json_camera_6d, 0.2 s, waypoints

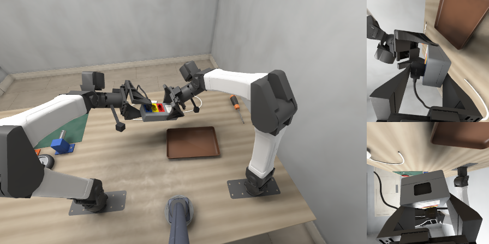R -74 -44 676, -85 48 21, 36 82 -45, 68. L -150 -51 611, 82 -6 56, -44 56 70, 75. Camera 639, 0 -62 -79
{"right": {"position": [-0.074, -0.044, 0.676], "rotation": [0.386, 0.308, 0.869, 0.355, 0.820, -0.449], "gripper": 0.068}, "left": {"position": [-0.150, -0.051, 0.611], "rotation": [0.357, 0.826, -0.437, -0.438, 0.561, 0.702], "gripper": 0.075}}

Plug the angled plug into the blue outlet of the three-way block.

{"right": {"position": [-0.074, -0.044, 0.676], "rotation": [0.386, 0.308, 0.869, 0.355, 0.820, -0.448], "gripper": 0.058}, "left": {"position": [-0.150, -0.051, 0.611], "rotation": [0.358, 0.825, -0.437, -0.439, 0.562, 0.702], "gripper": 0.075}}
